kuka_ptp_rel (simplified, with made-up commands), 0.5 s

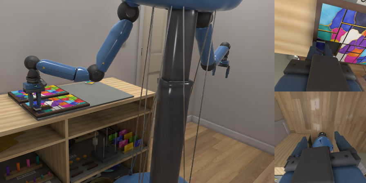R joints 52 30 84 0 -114 0, 403 -624 131, 0 0 -100, -78 -62 0, 94. L joints 89 21 85 0 -106 -61, 84 697 53, 0 0 -100, 48 -88 0, 28. Torso joints 727. Base. Camera -1180 497 532, 92 -26 -30, -25 -97 6

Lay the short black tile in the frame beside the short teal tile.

L: PTP_REL {A1 0.03, A2 -0.15, A3 -1.13, A4 0.00, A5 1.28, A6 -0.03}
L: GRIP(21.9)
